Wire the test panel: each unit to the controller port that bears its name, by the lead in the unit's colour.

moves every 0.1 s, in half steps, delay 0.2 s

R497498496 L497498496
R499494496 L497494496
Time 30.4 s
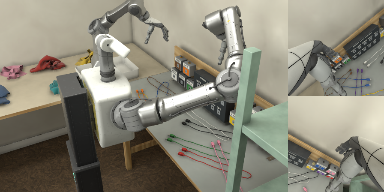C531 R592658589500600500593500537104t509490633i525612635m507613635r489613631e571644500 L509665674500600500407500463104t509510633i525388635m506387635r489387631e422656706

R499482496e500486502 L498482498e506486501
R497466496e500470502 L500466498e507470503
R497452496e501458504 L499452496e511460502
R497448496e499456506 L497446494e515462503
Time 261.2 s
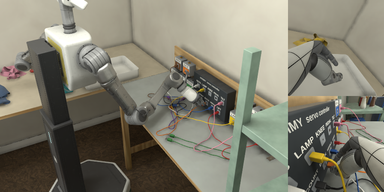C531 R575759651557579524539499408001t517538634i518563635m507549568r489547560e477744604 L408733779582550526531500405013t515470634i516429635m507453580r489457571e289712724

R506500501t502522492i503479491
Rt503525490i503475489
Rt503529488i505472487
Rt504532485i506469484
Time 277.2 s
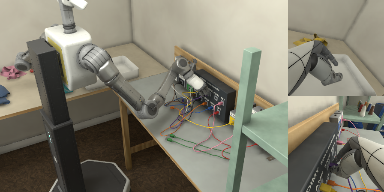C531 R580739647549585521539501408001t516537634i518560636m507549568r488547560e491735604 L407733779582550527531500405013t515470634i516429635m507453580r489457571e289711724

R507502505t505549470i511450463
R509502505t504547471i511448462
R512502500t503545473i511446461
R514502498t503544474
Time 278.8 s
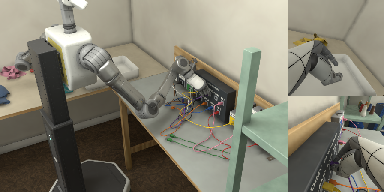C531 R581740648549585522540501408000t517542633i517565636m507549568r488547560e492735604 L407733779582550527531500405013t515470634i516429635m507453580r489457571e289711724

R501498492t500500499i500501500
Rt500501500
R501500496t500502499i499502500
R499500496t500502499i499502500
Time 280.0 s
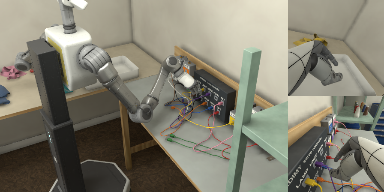C531 R561732642552582522537501407012t515530634i516571636m507545576r489545569e477744605 L407733779582550527531500405013t515470634i516429635m507453580r489457571e289711724

R398536520501510492500m500501502
R403544525503508491500
R412548530503508491500m500501502e418520498
R437548523503506493500
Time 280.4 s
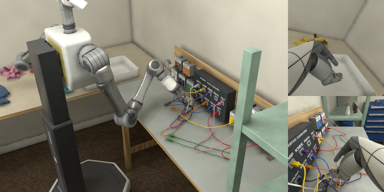C531 R540740646558579519531500405012t515530634i516571636m507546578r489543571e457752608 L408733779582550527531500405013t515470634i516429635m507453580r489457571e289712724

R464544513502504498500
R483528505
hold
hold
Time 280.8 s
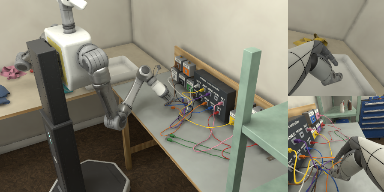C531 R530748650562577518528500404013t515530634i516571636m507546580r489543571e446754607 L407733779582550526531500405013t515470634i516429635m507453580r489457571e289712724

hold
R516510501
R533522504500502498500
R540530507
R540534507500502500500
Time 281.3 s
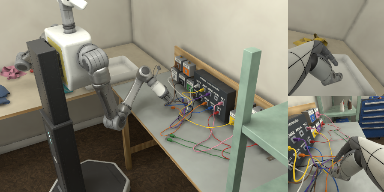C531 R533750650561577518528500404013t515530634i516571636m507546580r489543571e448753608 L407733779582550526531500405013t515470634i516429635m507453580r489457571e289712724

R534532506500502500500e519496503
R525528504502504500500e516498501
R516522501
R508516499
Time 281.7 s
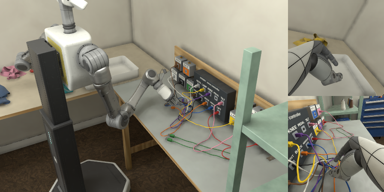C531 R541757652562577516526500403013t515530634i516571636m507546580r489543571e452753609 L408733779582550526531500405013t515470634i516429635m507453580r489457571e289712724

R502508498500500500500
R500502498
hold
hold
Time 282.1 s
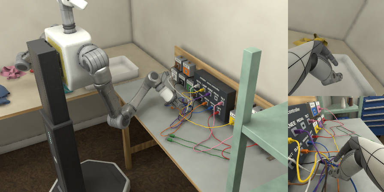C531 R543760653562577516525500403013t515530634i516571636m507546580r489543571e452753609 L407733779582550526531500405013t515470634i516429635m507453580r489457571e289712724

Rt500502500i500496500
Rt501505500i501493500
Ri501493500
Rt501505500i501493499
Rt501504500i501493500
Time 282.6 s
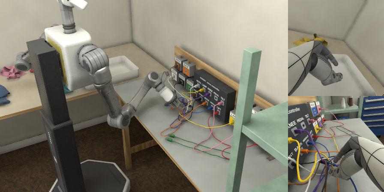C531 R543760653562577516525500403006t516534634i517565636m507547580r489543571e452753609 L407733779582550526531500405013t515470634i516429635m507453580r489457571e289712724

Rt501504500
Rt501504500i501494500
Rt501504500i501494499
R498500498t501504500i501493498
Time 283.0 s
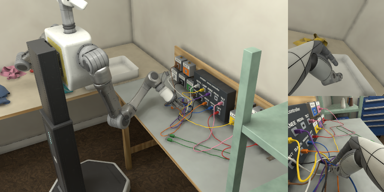C531 R543760653562577516525500403000t517539634i518558636m507547580r489543571e452753609 L407733779582550526531500405013t515470634i516429635m507453580r489457571e289712724

R487498496500498500500t501505500
R477498494500496500500t501506500
R468498493500494500500t501507500i499499500
R466498494500492500500t501506498i500496498
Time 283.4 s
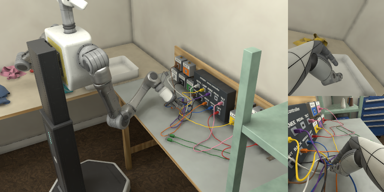C531 R540760652562577517526500403000t517541635i518557636m507547580r489543571e450753608 L408733779582550526531500405013t515470634i516429635m507453580r489457571e289712724

R466498494500490500500t502513495i502486495m500500498r500501498
R466498494500490500500t502520492i504478492m500500496r500500497
R466498494502492500500t502522491i504477490r500500497
R469498495t502522491m500500497r500500497e482502481
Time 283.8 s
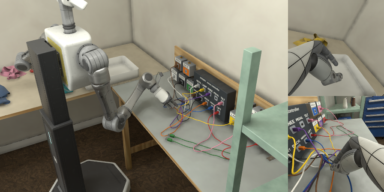C531 R533760652561577521533500405000t517543635i518555636m507547578r489544569e444754603 L407733779582550526531500405013t515470634i516429635m507453580r489457571e289712724

R481498495500498500500t503523491i504478490m500500497r500500497e492500487
Rt502522491m500500497r500500497
R500500498t502522492m500500497r500501497
Rt502522491m500500497r500501497
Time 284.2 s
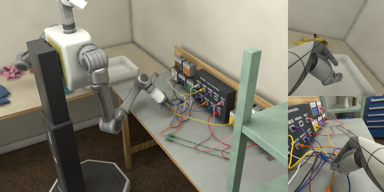C531 R529760651560577522535500406000t517544634i519555636m507547573r489544565e441754601 L407733779582550526531500405013t515470634i516429635m507453580r489457571e289712724

Rt503522491m500500497r500501497
R497492496t503521491m500501497
R493478495t503521491r500501498
R484468493t503521491m500501498
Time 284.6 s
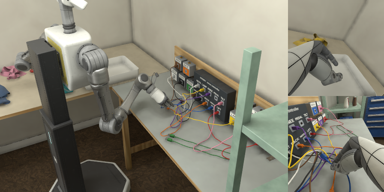C531 R529759651560577522535500406000t518545635i518555636m507547570r489545562e441754601 L408733779582550526531500405013t515470634i516429635m507453580r489457571e289712724

R467466487t503522491m500501499r500502499
R456476481500492500500t503522491
R455492477500480498500t503522491e469502440
R457510477500470498500t503522491e469498414
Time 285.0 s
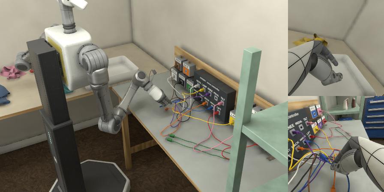C531 R523753649560577524537500407000t518545634i518555636m507548568r489547560e438755600 L408733779582550526531500405013t515470634i516429635m507453580r489457571e289712724

R464522478500466500500t503522491
R468528481500464502500t503522491
R475530482500464500500t503522491
R477536484502466500500t503522491
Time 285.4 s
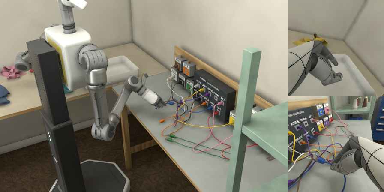C531 R515757646553577537558499418000t518544634i518555636m507548568r489547560e431753581 L407733779582550526531500405013t515470634i516429635m507453580r489457571e289712724

R478542481502466500500t503522491e490470400
R478546481500468500500t503522491e495466405
R479550483500472500500t503522491e494466422
R483548487500482502500t503522491e492474445
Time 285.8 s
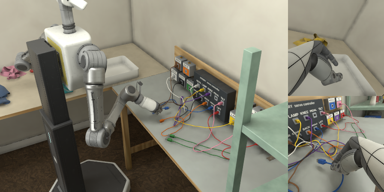C531 R510766643542576549576499435000t518544634i518555636m507548568r489547560e429748561 L407733779582550526531500405013t515470634i516429635m507453580r489457571e289712725

R488540490500490502500t503522491
R493526495t503522491
Rt503522491
Rt503522491
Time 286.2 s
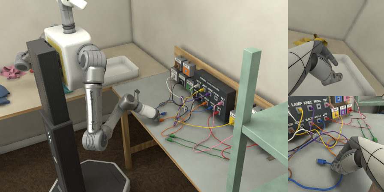C531 R507774641537577552582500442000t518544634i518555636m507548568r489547560e427744553 L407733779582550527531500405013t515470634i516429635m507453580r489457571e289712724

Rt503522491
Rt503522491
Rt503522491
Rt503522491
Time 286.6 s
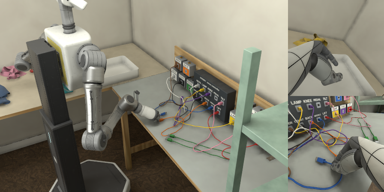C531 R507775641537577552582500442000t518544634i518555636m507548568r489547560e427744553 L407733779582550527531500405013t515470634i516429635m507453580r489457571e289712724

Rt503522491
R502500500t503522491
Rt503522491
Rt503522491
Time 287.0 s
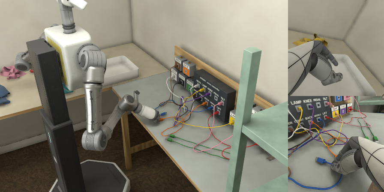C531 R507775642537577552582500442000t518544634i518555636m507548568r489547560e427744553 L407733779582550527531500405013t515470634i516429635m507453580r489457571e289712724

Rt503522491
Rt502521491
Rt501514494i502485493m500500502r500499502
Rt499499498i499501498m500499507r500499505
R500498498t498488500i498514500m499500508r500496508
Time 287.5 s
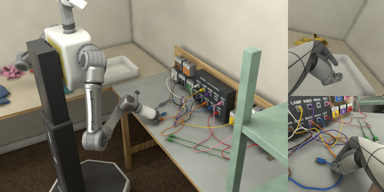C531 R507775642537577552582500442000t517544634i518555635m507548568r489547561e427744553 L407733779582550527531500405013t515470634i516429635m507453580r489457571e289712724

Rt498486500i498516500m499500507r500499506
Rt498488501i498515501m500501504r500499506
Rt499495500i499508500m500500502
Rt500499500m500500502
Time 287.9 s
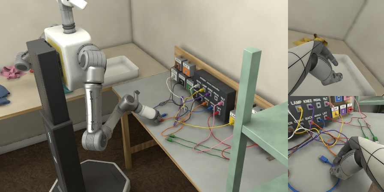C531 R507774642537577552582500442012t515531634i516569635m507548578r489544569e427744553 L407733779582550527531500405013t515470634i516429635m507453580r489457571e289712724

Rm500499501
Ri500499500m500499501
R500494500m500499501
R502474502500498500500
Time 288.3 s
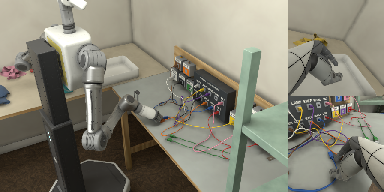C531 R507774642537577552582500442014t515530634i516572635m507548579r489544571e427744553 L407733779582550527531500405013t515470634i516429635m507453580r489457571e289712724

R507448507500496500500i500499500e522502500
R517424515500492500500e542504507
R527408526500488500500e560508518
R535406536500486500500e577512533
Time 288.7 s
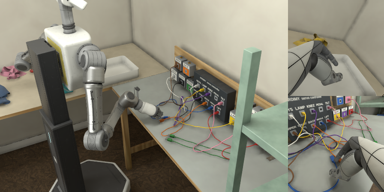C531 R508764644536577554583500445013t515530634i516571635m507547580r489544571e431744554 L407733779582550527531500405013t515470634i516429635m507453580r489457571e289712724

R543412547500484500500e592512547
R555426559500482500500e601508555
R563444570502480500500e605500557
R570472575500480500500e597492552
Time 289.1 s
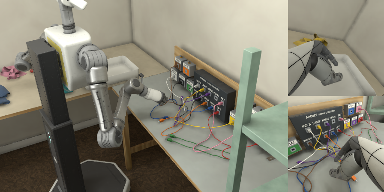C531 R517746654529577557589500455013t515530634i516571635m507547580r489544571e450747564 L407733779582550527531500405013t515470634i516429635m507453580r489457571e289712724

R574498574500480500500e583488546
R576524572500482500500e565486537
R573542566502484500500e552488531
R567558557502486500500e537490526
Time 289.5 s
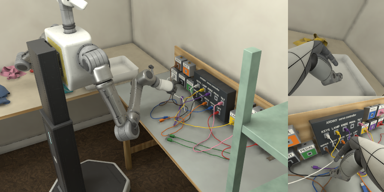C531 R533745671520577561595500469013t515530634i516571635m507547580r489544571e469744574 L408733779582550527531500405013t515470634i516429635m507453580r489457571e289712725

R561568548502488500500e529492523
R547564534502490500500
R530556519502492498500
R513534506
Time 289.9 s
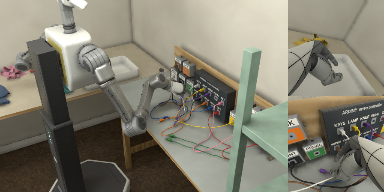C531 R545757682513577563598501478013t515530634i516571635m507547580r489544571e476742580 L408733779582550527531500405013t515470634i516429635m507453580r489457571e289712724

R502514500
hold
hold
hold
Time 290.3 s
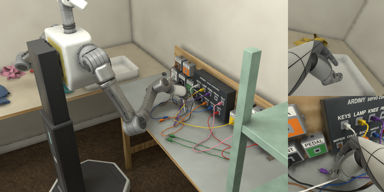C531 R547762683513576563598500480013t515530634i516571635m507547580r489544571e475743580 L407733779582550527531500405013t515470634i516429635m507453580r489457571e289712724

hold
R499500496
R497500496
Rr500499500
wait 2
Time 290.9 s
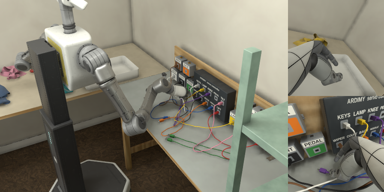C531 R547762683513576563598500480013t515530634i516571635m507547580r489544571e475743580 L408733779582550527531500405013t515470634i516429635m507453580r489457571e289712724

R502512512
R505524528500502500500
R505532538500504500500
R505536538e499508541
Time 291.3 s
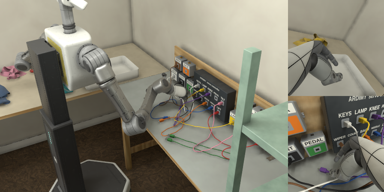C531 R548765686513576563598500479013t515530634i516571635m507547580r489543571e475744583 L407733779582550527531500405013t515470634i516429635m507453580r489457571e289712724

R503536530500504500500e498506535
R502530522500504500500r500501500
R500522512
R499516506500502500500
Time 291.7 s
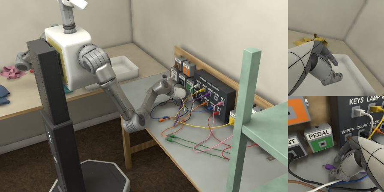C531 R549772693515577562597500476013t515530634i516571635m507547580r489543571e474745591 L408733779582550526531500405013t515470634i516429635m507453580r489457571e289712724

R500510500
hold
hold
hold
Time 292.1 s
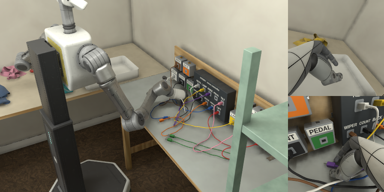C531 R549775694516577562597500476013t515530634i516571635m507547580r489544571e473746593 L407733779582550527531500405013t515470634i516429635m507453580r489457571e289712724

R502500502t500502500i500499500
R505500505500498500500t501504500i500497500
hold
Rt500503500i500497500
Rt500503500i500497500
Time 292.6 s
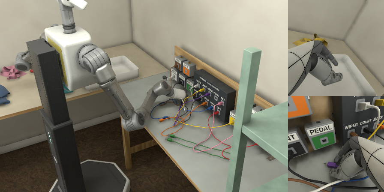C531 R549775695515577562597500476009t516533634i517569635m507547580r489544571e474746593 L407733779582550527531500405013t515470634i516429635m507453580r489457571e289712724

Rt500503500i500497500
R500500498t500503500i500496500
Rt500504500i500496500
Ri501496500
R499498496t500506498i501494498
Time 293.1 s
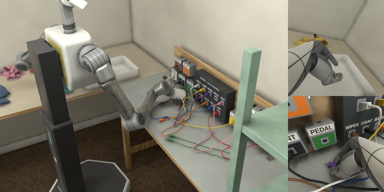C531 R549775695515577562597500476003t516536634i517565635m507547580r489544571e474746593 L407733779582550526531500405013t515470634i516429635m507453580r489457571e289712724

R495484485t502520492i504480492m500500497r500500497
R493466471t504533485i506468484
R487448451500504500500t503526490i504475489m500500496r500500497e501494457
R485440436500506500500t502517495i502483494m500500497r500500497e497494448
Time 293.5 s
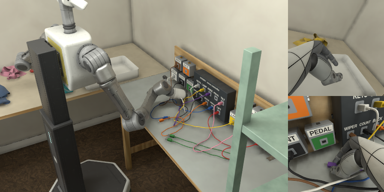C531 R549771692515577562597500476000t517539633i518563635m507547578r489544569e473746591 L408733779582550526531500405013t515470634i516429635m507453580r489457571e289712724

R484438424500510500500t502519493i503481493m500500497r500500497e490494445
R487440413500512500500t503523491i504477490m500500497r500500497e486494444
R492444408500514500500t503527489i504473488m500500497r500501497e486492442
R495448405500514500500t504531486i506469485m500500497r500501497e486490442
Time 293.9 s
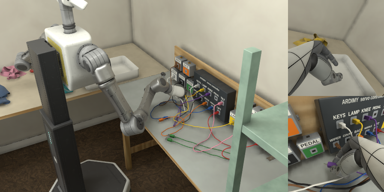C531 R546759677519577561595500470000t517539634i517563635m507547574r489544565e471744579 L407733779582550526531500405013t515470634i516429635m507453580r489457571e289711724

R501452402500516500500t504534484i507466483m500500497r500501497e486488442
R507458399500516500500t505537481i508464480m500500497r500501497e486484442
R512462398500516500500t505538481i508464480m500500497e486482442
R518466395498518500500t505538481m500501498r500501499e488480443
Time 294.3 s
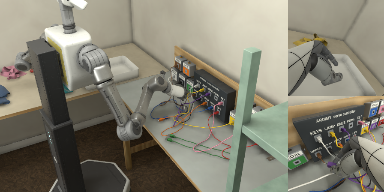C531 R546749657526577559591500459000t517539634i517562635m507548570r489545561e468742566 L407733779582550526531500405013t515470634i516429635m507453580r489457571e289712724

R524470396498518500500t505538481i508464480m500501498e488478445
R528474395500518500500t505539481e489476447
R534478392500520500500t505539480e487476449
R536484396498518500500t504532483i506472483e490476455
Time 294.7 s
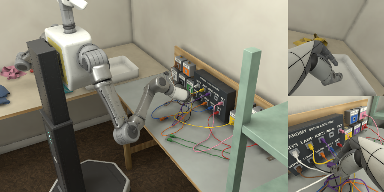C531 R551742635533577555585501448000t518545633i518554633m507549568r489546560e465737554 L407733779582550526531500405013t515470634i516429635m507453580r489457571e289712724

R540488404498518500500t504532483e493478463
R545492409498520500500t500498502i499505503m500498513r500497511e496480468
R549496410500522498500t500501502i499503503e500482476
R555498411500522498500i499501502
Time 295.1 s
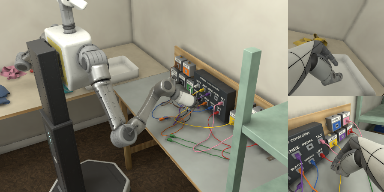C531 R561740614540577550577501437000t518545633i518556634m507547571r489545563e463732545 L408733779582550526531500405013t515470634i516429635m507453580r489457571e289712724

R560504412498522500500t501506498i501495498
R555508423498520500500t502522491i504478491m500501498r500501498e513490496
R533504458t503529487i505472486m500500496r500500497
R508500488t502520492i503481492r500500497
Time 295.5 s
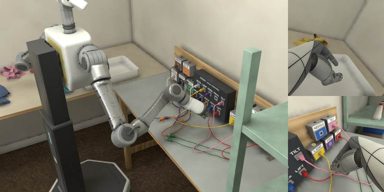C531 R573741595547577543567501426000t518545634i518557635m507547580r489544571e465729542 L408733779582550527531500405013t515470634i516429635m507453580r489457571e289712725

R498498500t502509497i502491497m500500497r500500497
Rt500502499i499497499m500500497r500500497
R496498503i499498499m500500497
R487498521t500498499i500501500m500500499r500500499
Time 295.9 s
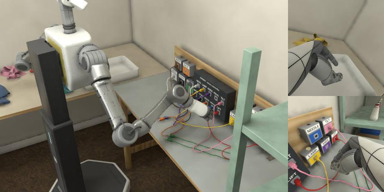C531 R575741594548577542566500425000t518545634i519557636m507547575r489544566e465729542 L408733779582550527531500405013t515470634i516429635m507453580r489457571e289712724

R474496547500502500500t499491499i499509500m500500504r500500503
R462494574500504500500t497485500i498514500m500500506r500500506e512526543
R455496589498504502500i497513500m500500505e518528554
R452496596498506502500i498507500e520532566
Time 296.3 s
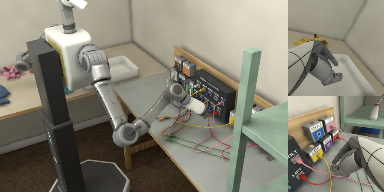C531 R570741603548577541565500424003t516537634i518565636m507547578r489543569e466733547 L408733779582550527531500405013t515470634i516429635m507453580r489457571e289712724

R450498598498506502500e520534578
R450498598498508502500e521532584
R448498598499510504500e520528592
R450500598497510505500t500501500e519526598
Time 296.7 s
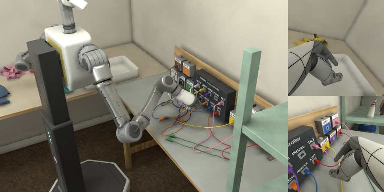C531 R560740623549578537560500420014t515529634i516572636m507547580r489544571e470740563 L408733779582550527531500405013t515470634i516429635m507453580r489457571e289712725

R450502598497510505500e516522605
R451502600497514505500e503526621
R450504598497516507500e475530645
R450508598497518507500e462524651
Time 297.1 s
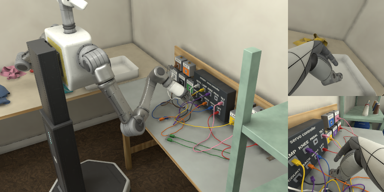C531 R549741644550581531553500415013t515530634i516572636m507547580r489544571e473745586 L408733779582550527531500405013t515470634i516429635m507453580r489457571e289712724

R454512594497520507500e458510639
R464518573497520507500e459502613
R474524549497516507500e462498584
R486518523499508504500e475500545
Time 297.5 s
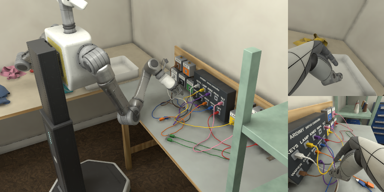C531 R540743663550584522540500408013t515530634i516572636m507547580r489544571e464748615 L407733780582550527531500405013t515470634i516429635m507453580r489457571e289712724

hold
hold
hold
R503512495
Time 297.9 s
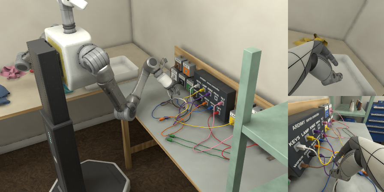C531 R538746666549585519537500407013t515530634i516572636m507547580r489544571e461748621 L407733779582550527531500405013t515470634i516429635m507453580r489457571e289712724

R507526495500502500500
R509536494
R511540494502502500500
R511544494
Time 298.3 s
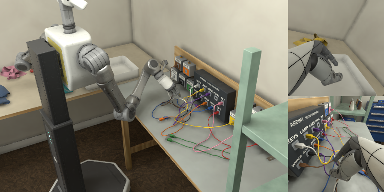C531 R540751666550585519536499407013t515530634i516572636m507547580r489544571e459749619 L407733779582550526531500405013t515470634i516429635m507453580r489457571e289712724

R511544496500502500500e498502490
R514542500500504500500
R518540501500504500500
R523536506502504500500i500499500
